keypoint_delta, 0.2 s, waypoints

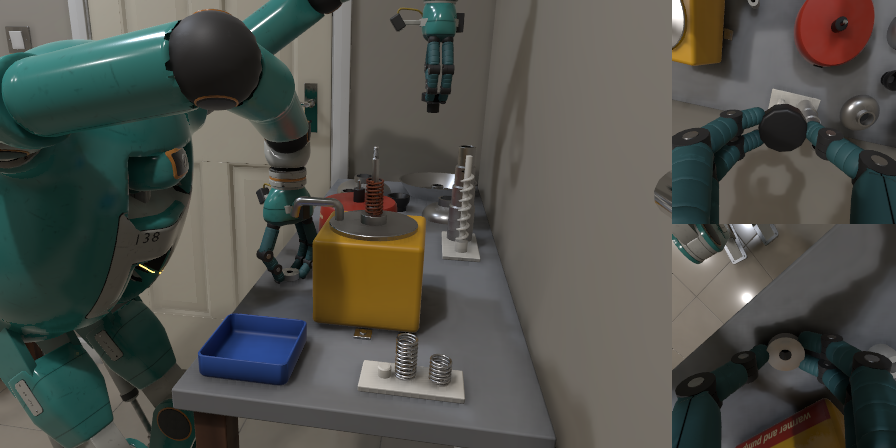R -74 350 827, 0 100 -1, 72 1 69, 24, tips 0 -21 145, 12 21 146, -12 19 146. L 174 65 963, 0 100 0, -1 0 100, 34, tips 0 26 145, 12 -25 146, -12 -25 146. Camera 368, 0 31 95, 100 -1 0

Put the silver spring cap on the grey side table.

R500495500496501496504501504t500496500i500504501m500503500 L500500500501500486500500514t500477492i500518495m500519494
